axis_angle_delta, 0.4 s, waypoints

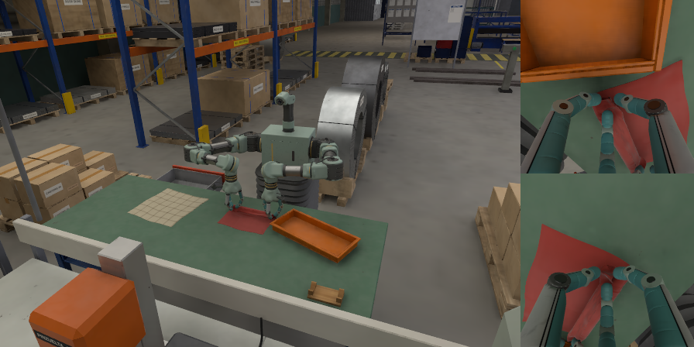R 438 -176 887, 0 0 -100, -99 16 0, 21, tips 0 -20 147, 16 9 146, -14 7 145. L 454 35 885, 1 0 -100, 100 1 1, 23, tips 0 20 147, 16 -9 147, -16 -9 146. Base. Camera 1850 511 1814, -84 -32 -43, -34 94 -3

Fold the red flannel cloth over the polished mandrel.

right position: 0.3 -0.6 2.1; rotation: -0.98 0.09 0.20 0.1; gripper: 2.8; thumb: 0.0 -0.2 0.0; index: 0.3 0.2 0.0; middle: -0.8 0.6 0.2
left position: 0.4 0.4 2.1; gripper: 2.1; thumb: 0.0 -0.3 0.0; index: -0.2 0.1 0.0; middle: 0.1 0.1 0.0
base: 0.0 0.0 0.0
